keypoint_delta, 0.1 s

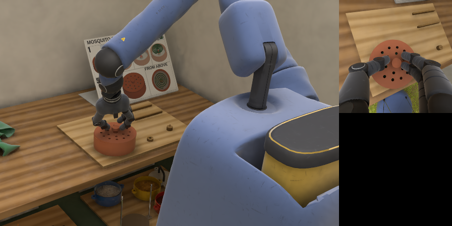R -126 811 1473, 1 85 52, 94 -18 28, 28, tips 0 -26 176, 15 24 178, -15 25 179. Base. Camera 912, 4 45 89, 100 -9 0

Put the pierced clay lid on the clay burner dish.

R501484499477504493523495506t500488500i500513500m500514499 B500500500
